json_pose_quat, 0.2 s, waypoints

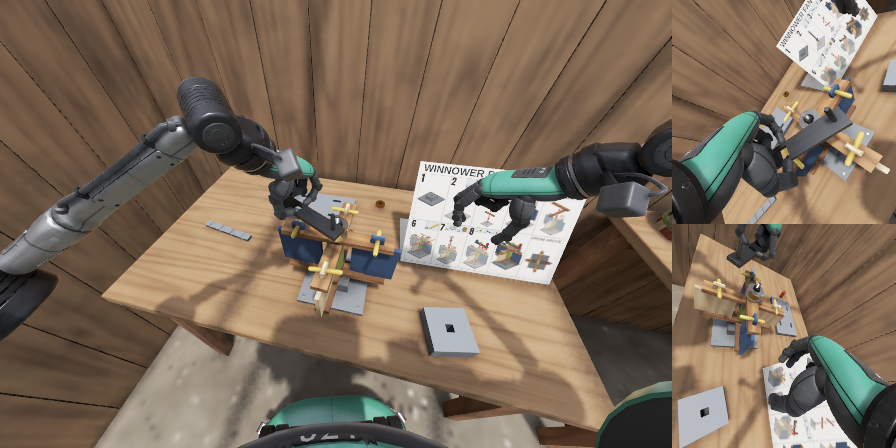R 381 -281 291, 0 0 -100, 76 64 0, 50, tips 15 14 124, 24 79 125, 6 79 125, -10 40 66, -22 39 59. L 447 49 292, -2 7 -100, -74 67 6, 14, tips 18 -26 108, 20 -65 109, 6 -45 63, -10 -43 56, -22 -42 51. Base. Head -3 41. Camera 123 -5 591, 68 -4 -73, -6 -100 1
{"right": {"position": [0.381, -0.281, 0.291], "rotation": [0.001, -0.422, -0.907, -0.002], "gripper": 0.050, "thumb": [0.015, 0.014, 0.124], "index": [0.024, 0.079, 0.125], "middle": [0.006, 0.079, 0.125], "ring": [-0.010, 0.040, 0.066], "little": [-0.022, 0.039, 0.059]}, "left": {"position": [0.447, 0.049, 0.292], "rotation": [0.004, -0.406, 0.913, 0.036], "gripper": 0.014, "thumb": [0.018, -0.026, 0.108], "index": [0.020, -0.065, 0.109], "middle": [0.006, -0.045, 0.063], "ring": [-0.010, -0.043, 0.056], "little": [-0.022, -0.042, 0.051]}, "base": [0.000, 0.000, 0.000], "head": [-0.059, 0.724]}

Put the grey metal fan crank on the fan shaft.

{"right": {"little": [-0.021, 0.039, 0.059]}, "left": {"position": [0.452, 0.011, 0.298], "rotation": [0.002, -0.483, 0.875, 0.040], "gripper": 0.000, "thumb": [0.021, -0.047, 0.096], "index": [0.021, -0.046, 0.097], "ring": [-0.010, -0.042, 0.056], "little": [-0.021, -0.042, 0.051]}}
